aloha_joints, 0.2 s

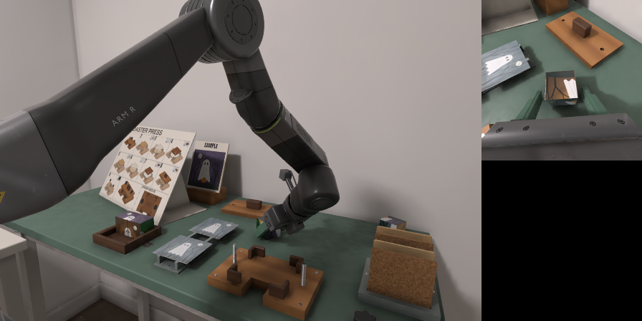R joints 20 65 61 55 59 -112, 693 -104 23, 36 62 -70, 87 -50 0, 72. Torso joints 470. Base. Camera 12 -379 366, 86 47 -20, 48 -88 1
[0.349, 1.139, 1.058, 0.955, 1.032, -1.957, 0.66, 0.470, 0.000, 0.000, 0.000]

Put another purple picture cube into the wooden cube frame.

[0.349, 1.138, 1.058, 0.954, 1.033, -1.956, 0.29, 0.470, 0.000, 0.000, 0.000]
